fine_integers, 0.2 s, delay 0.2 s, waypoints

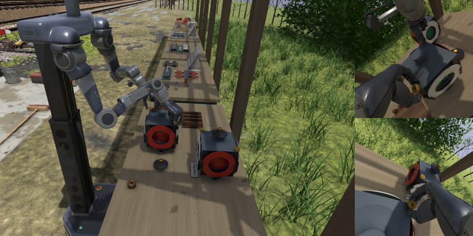R 537 -75 213, 0 1 -100, 96 -29 0, 17, tips 14 31 124, 25 63 126, 7 62 125, -11 43 56, -22 42 51. L 380 80 218, 0 -1 -100, -98 21 -1, 32, tips 15 -23 125, 24 -70 126, 6 -70 125, -10 -40 66, -21 -39 59. Base. Camera 553 -1157 841, 0 87 -48, 100 3 5
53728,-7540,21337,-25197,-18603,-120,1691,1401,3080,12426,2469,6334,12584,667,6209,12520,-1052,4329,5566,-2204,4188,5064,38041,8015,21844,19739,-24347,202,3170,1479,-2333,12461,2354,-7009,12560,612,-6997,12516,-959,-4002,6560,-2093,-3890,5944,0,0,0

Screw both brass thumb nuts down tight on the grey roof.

53648,-7310,21328,-28739,-12610,-4,254,1824,5367,11619,2144,4983,12165,595,5220,12130,-1027,4296,5574,-2144,4144,5089,37965,8177,21648,20611,-23701,18,3178,1503,-2325,12458,2353,-7023,12564,558,-6963,12507,-963,-4010,6479,-2103,-3941,5920,-50,8,7
